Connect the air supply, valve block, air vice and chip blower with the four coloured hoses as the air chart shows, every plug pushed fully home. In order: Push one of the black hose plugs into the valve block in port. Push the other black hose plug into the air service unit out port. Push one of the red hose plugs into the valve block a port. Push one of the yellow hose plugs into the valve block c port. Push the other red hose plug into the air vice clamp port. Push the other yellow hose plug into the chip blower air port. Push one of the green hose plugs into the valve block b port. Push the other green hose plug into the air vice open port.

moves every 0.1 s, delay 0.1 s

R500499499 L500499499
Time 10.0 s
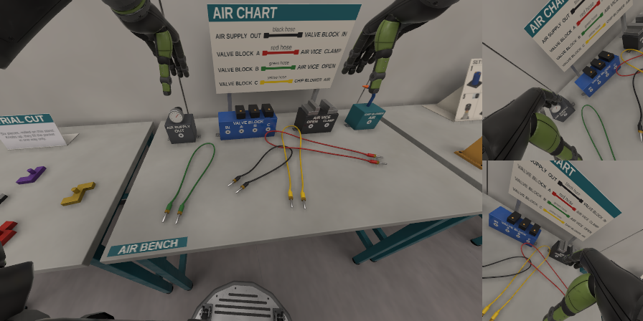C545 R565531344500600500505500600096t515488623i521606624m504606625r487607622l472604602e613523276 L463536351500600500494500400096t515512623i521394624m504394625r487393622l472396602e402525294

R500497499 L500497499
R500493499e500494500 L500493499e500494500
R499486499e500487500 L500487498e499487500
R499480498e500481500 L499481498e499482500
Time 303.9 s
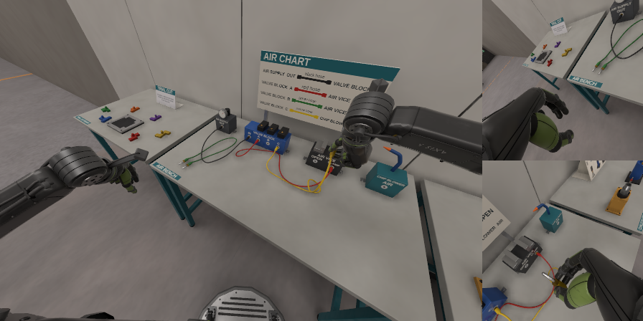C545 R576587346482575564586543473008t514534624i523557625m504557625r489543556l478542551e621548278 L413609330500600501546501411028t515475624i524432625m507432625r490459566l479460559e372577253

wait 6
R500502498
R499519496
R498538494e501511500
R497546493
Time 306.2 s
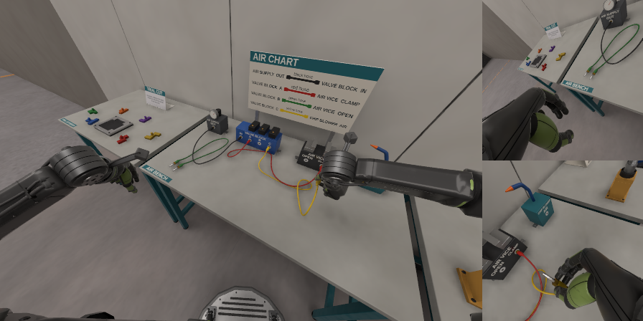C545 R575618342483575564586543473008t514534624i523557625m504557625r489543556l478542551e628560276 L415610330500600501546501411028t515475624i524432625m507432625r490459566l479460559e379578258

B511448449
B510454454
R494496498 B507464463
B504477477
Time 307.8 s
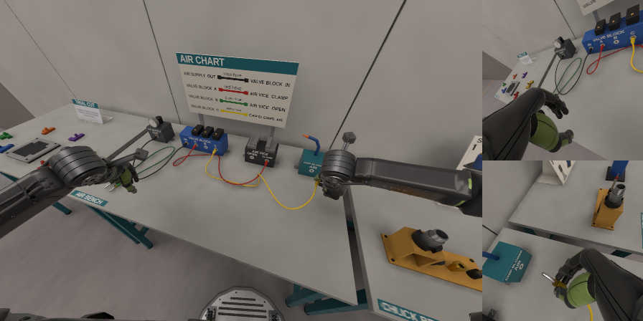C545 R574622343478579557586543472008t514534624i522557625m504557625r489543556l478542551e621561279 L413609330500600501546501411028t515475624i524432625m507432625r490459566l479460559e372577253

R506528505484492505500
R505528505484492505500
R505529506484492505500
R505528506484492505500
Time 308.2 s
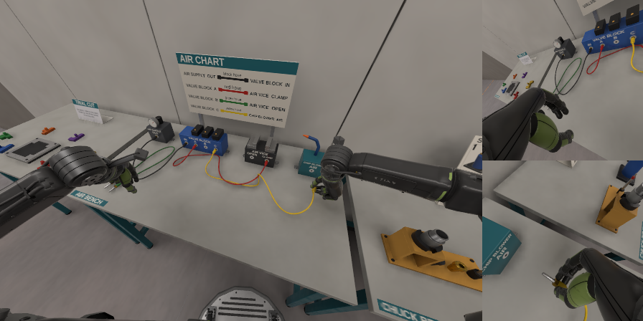C545 R575636345466588533586544472008t514534624i522557625m504557625r489543556l478542551e617565282 L413609330500600501546501411028t515475624i524432625m507432625r490459566l479460559e372577253

R504526505485492505500
R503515503491495503500
R501504500
Rt500526489i499486494
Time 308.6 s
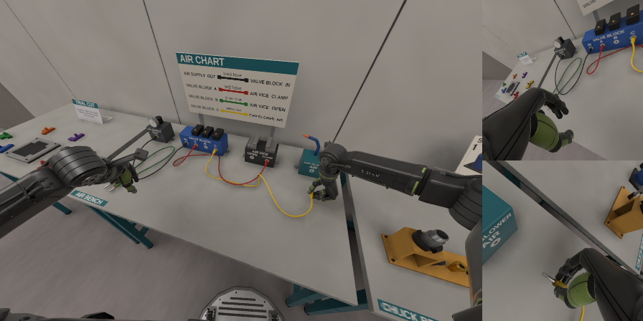C545 R576645346458590513585544472008t514534624i522557625m504557625r489543556l478542551e614568285 L413609330500600501546501411028t515475624i524432625m507432625r490459566l479460559e372577253

hold
R502500502
R507502518500499500500
R513503534499498501500
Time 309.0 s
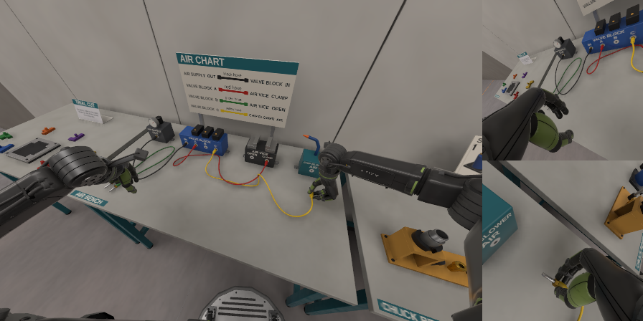C545 R577645348458590513586544472008t513534624i523557625m504557625r489543556l478542551e612568287 L413609330500600501546501411028t515475624i524432625m507432625r490459566l479460559e372577253

R515504541498498501500
R515503540499498500500
R511501530
R508499520500499500500
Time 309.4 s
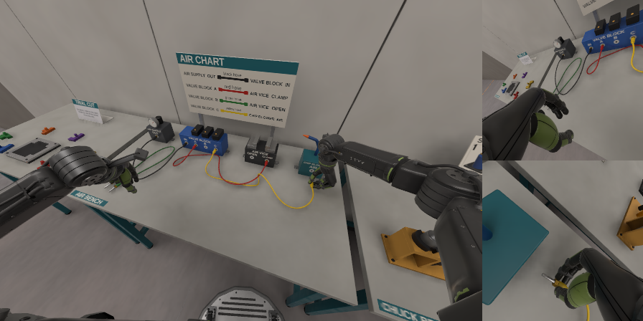C545 R583647364457590510586544474008t513534624i523557625m504557625r489543556l478542551e601571296 L413609330500600501546501411028t515475624i524432625m507432625r490459566l479460559e372577253

R505498512
R503499508
R502499506
R502499505
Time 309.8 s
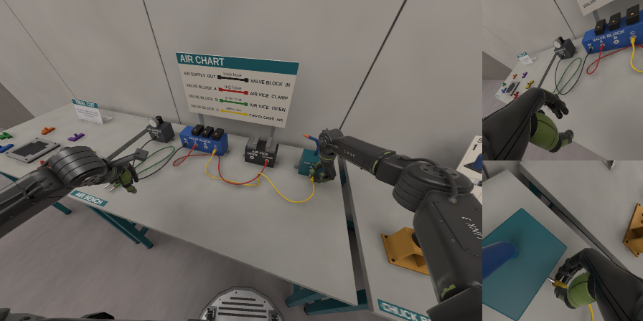C545 R585647370457590509586544474008t513534624i523557625m504557625r489543556l478542551e596572299 L413609330500600501546501411028t515475624i524432625m507432625r490459566l479460559e372577253

hold
hold
hold
R502499502
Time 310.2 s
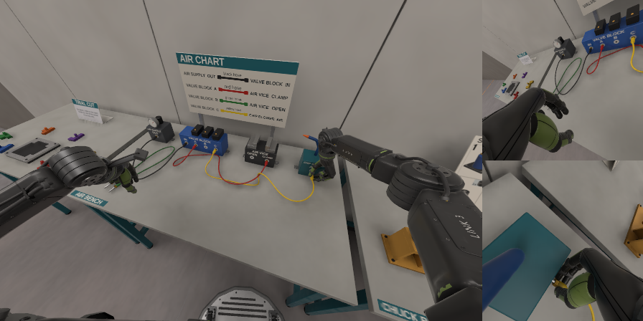C545 R585647371457590509586544474008t513534624i523557625m504557625r489543556l478542551e595572300 L413609330500600501546501411028t515475624i524432625m507432625r490459566l479460559e372577253

R503499506t502527489
R503499507
R503498507
R503498508
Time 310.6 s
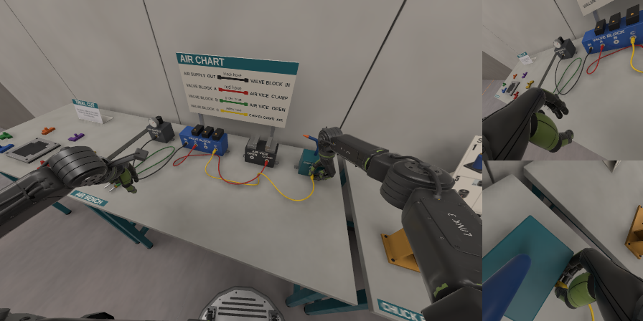C545 R586647374457590509586544474008t511534624i523556625m504557625r489543556l478542551e590573302 L413609330500600501546501411028t515475624i524432625m507432625r490459566l479460559e372577253

R502499508t506526489
R501499506
Rt510519492i500495498m501488494
hold
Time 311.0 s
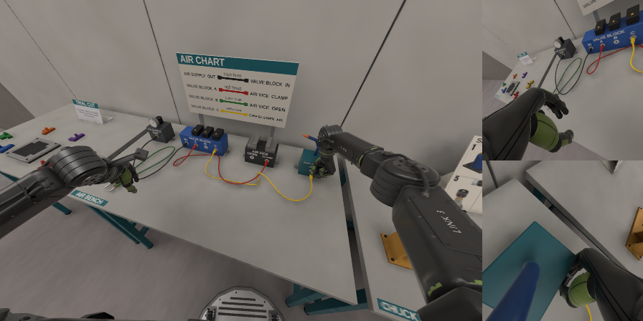C545 R587646376457590509586544474000t508541621i522549622m505555624r489543556l478542551e587573304 L413609330500600501546501411028t515475624i524432625m507432625r490459566l479460559e372577254

Rt510521492
Rt509520492 L504500502499500499500
R500501502t508512496i499500500m499493496r500499502l500499501 L520504508497499495500
R500501500t506496501i501510502m499504499r500498506l501498505 L537507514494498491500
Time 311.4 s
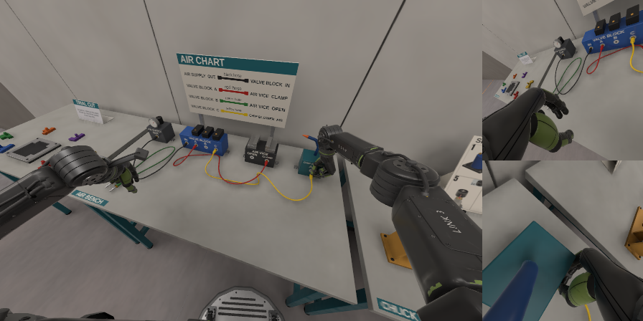C545 R587646376457590509586544474000t509542622i523550623m507556625r489543556l478542551e588573304 L415610331502600500547499411028t515475624i524432625m507432625r490459566l479460559e375582258

R500501500t505485503i502517503m500511500r500499506l501498507 L545508517492499489500
Rt505482503i502518502m500512500r500499504l501498506 L547509516492499489500e528522539
Rt505481503i500514501r500500502l500499504 L546509514493498489500e525510535
Rt502491500i500510500r500500502l500500502 L544508513493498489500e522503531
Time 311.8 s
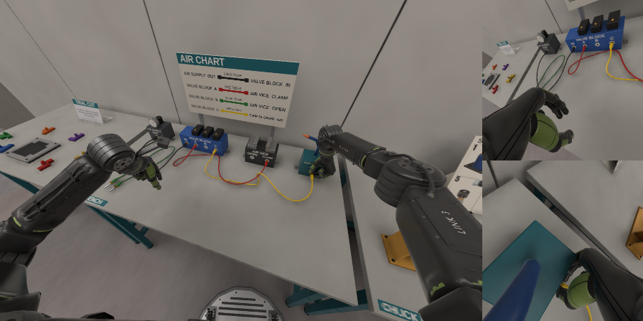C545 R586646375457590509586544474023t515529624i524566625m507567625r490541562l479539558e589572302 L435614337518598488547481414028t515475624i524432625m507432625r490459566l479460559e387593274

Rt500498500r500500502l500500502 L545508514493499488500e525506529
Rt499502500i500503500m500499500r500500502 L545508515493499489500e530512527
Rm500499500 L545509515492498489500e534514525
Ri500499500r500499501l501500500 L545509514492498489500e534512522
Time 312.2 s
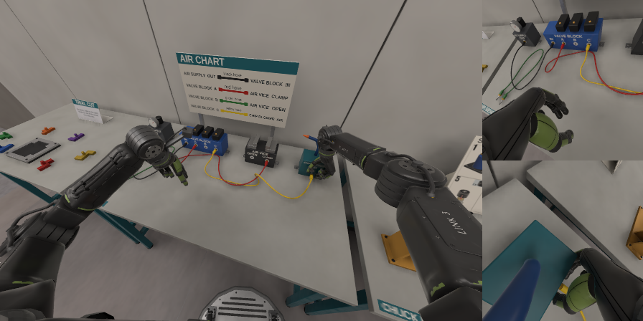C545 R586647375457590509586544474032t515524624i524573625m506568625r490541564l478539560e589572302 L455618343535591478544463418028t515475624i524432625m507432625r490459566l479460559e400597286

R499500496501501499500i500498501r500499501 L544510514493498489500
R497500493502502499500t500501500i500497501 L544510514493498489500
R496500491503502499500i500497500r500500501 L544509514492498489500
R495501491503502499500i500497500 L545509514492498489500
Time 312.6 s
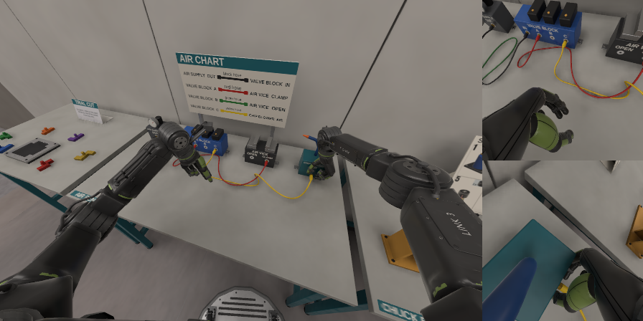C545 R585647373458590512586544473029t515525625i523571626m506568625r490540565l479539560e594572299 L475622349550580468538446425028t515475624i524432625m507432625r490459566l479460559e415601294

Rr500500501 L544510514492498489500
Ri500499500 L544510514492498489500
L543510515492498489500
L543510515492498489500
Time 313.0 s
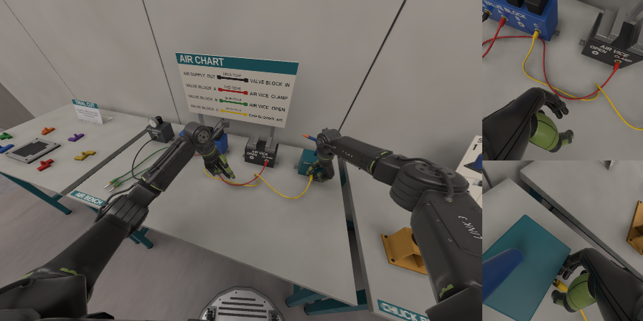C545 R584648372459590515586543473028t515526625i523568626m506568625r490540566l479539560e595572299 L496627356564565459529430434028t515475624i524432625m507432625r490459566l479460559e431602300

L543510514492498490500
L541509512493498490500
L524505507496499494500
L507501501
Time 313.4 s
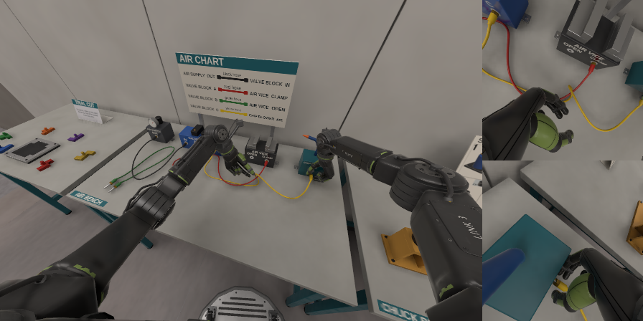C545 R584648372459590514586544473028t515526625i523568626m506568625r490540566l479539560e595572298 L515631362573549453519419444028t515475624i524432625m507432625r490459566l479460559e446599304

R498498498 L498498499501499500500
hold
L498499499
hold
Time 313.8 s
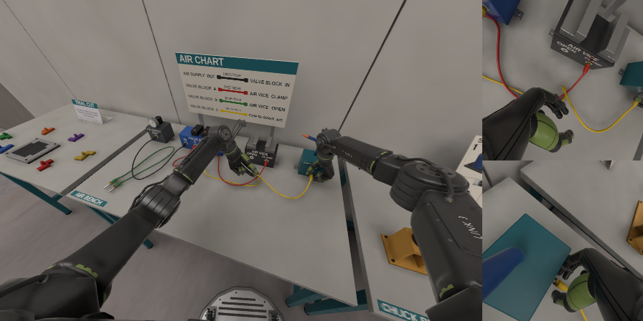C545 R584648372459590514586543473028t515526625i523568626m506568625r490540566l479539560e595572298 L515631362574549454519419444028t515475624i524432625m507432625r490459566l479460559e446599304

hold
L498499499
R498499498
hold
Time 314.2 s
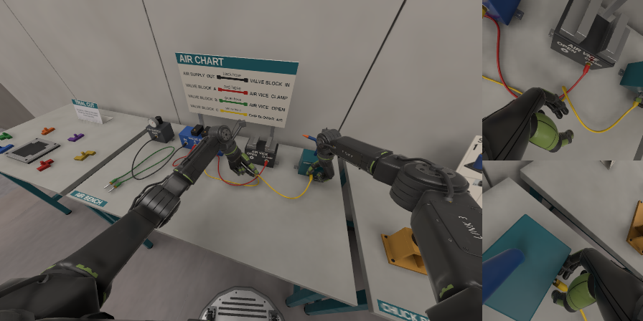C545 R584648372459590514586544473028t515526625i523568626m506568625r490540566l479539560e595572298 L515631362573550454519419444028t515475624i524432625m507432625r490459566l479460559e446599304

hold
R499498498
L499499499
R499498498502501499500t500505500i500494500m500496501
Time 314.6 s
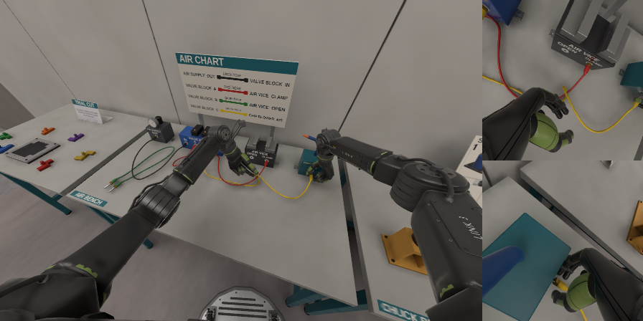C545 R584648372459590514586544473028t515526625i523568626m506568625r490540566l479539560e595572298 L515631362573550454519419444028t515475624i524432625m507432625r490459566l479460559e446599304

R499498497506503498500
R499498496506503498500t500505500i500494500m500495500
Rt500505500i500494500m500494500
Rt500505500i500494500m500494500
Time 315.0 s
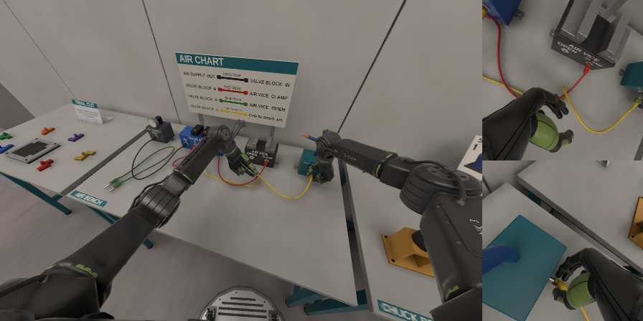C545 R584648371461590522586543473016t516531625i524561626m506562626r490540566l479539560e599571296 L515631362573550454519419444028t515475624i524432625m507432625r490459566l479460559e446599304

Rt499505500i500494500m500494500
Rt499500500i500497500m500494500
Rt500505499i500496499m500497499
Rt501513496i499493497m499495497r500500498l500500498
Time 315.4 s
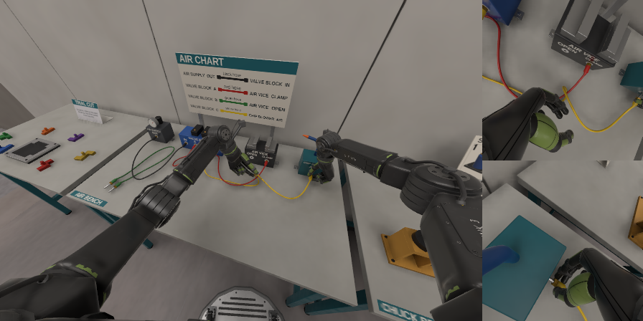C545 R584648371461590521586543473011t515532625i524558626m507557627r490540566l479539560e599571296 L515631362573550454519419444028t515475624i524432625m507432625r490459566l479460559e446599304

Rt502521492i498490496m499493495r500500497
Rt502522492i498490496m499491495l501500497
Rt502522492i498488496r500500497
Rt502521493m500490496r500500497l501501497
